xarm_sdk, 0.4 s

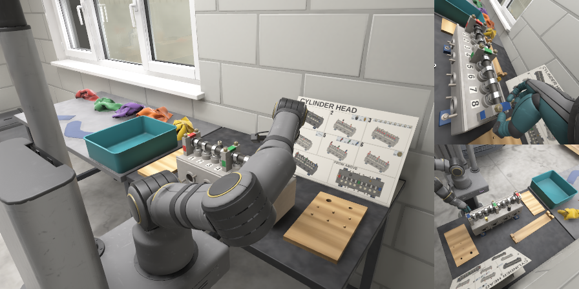R 413 -79 996, 0 0 -100, 81 59 0, 15, tips 14 20 91, 14 59 92, 5 37 63. Base. Camera -247 -466 1433, 66 61 -44, 66 -75 -5
arm.set_servo_cartesian([412.7, -78.7, 996.4, 179.9, 0.0, 126.2])
arm.set_gripper_position(162)
arm.move_thumb(14.0, 19.9, 90.7)
arm.move_index(14.0, 59.2, 91.6)
arm.move_middle(5.2, 36.5, 62.7)
base.move(0.0, 0.0, 0.0)

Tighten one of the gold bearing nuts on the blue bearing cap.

arm.set_servo_cartesian([412.6, -78.3, 989.9, 180.0, 0.1, 128.8])
arm.set_gripper_position(163)
arm.move_thumb(13.9, 19.9, 90.3)
arm.move_index(14.1, 59.8, 91.3)
arm.move_middle(5.3, 36.6, 63.2)
base.move(0.0, -0.1, 0.0)
